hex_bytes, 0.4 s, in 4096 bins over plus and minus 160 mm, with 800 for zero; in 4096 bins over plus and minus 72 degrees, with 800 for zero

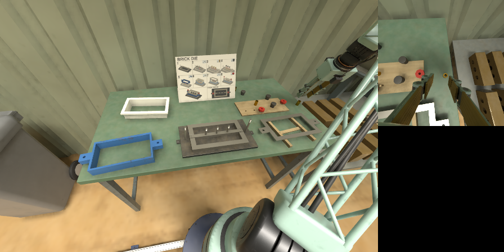R 753 535 762, 1 94 33, 100 1 -6, 52. Base. Head -11 48. Camera 648, 0 74 67, 100 0 0

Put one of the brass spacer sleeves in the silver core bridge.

7CD88F9617F5811827B4A800800800800800
